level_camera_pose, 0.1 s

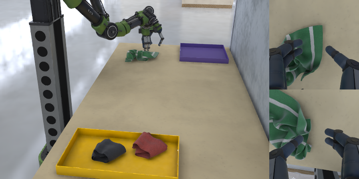R 75 662 2079, 1 100 -3, 24 -3 -97, 49, tips 0 -33 146, 12 32 147, -12 32 147. L 153 685 2245, -3 100 2, 91 4 -42, 52, tips 0 35 146, 12 -34 146, -12 -34 146. Base. Camera 1571, 0 43 90, 100 0 0
R519665770501600497524497403049t500500500i500500500m500500500 L538671811497600502591504458052t500500500i500500500m500500500 B500500500

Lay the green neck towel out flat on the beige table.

R519667778500600500520500402048 L539675811496600502592504460053
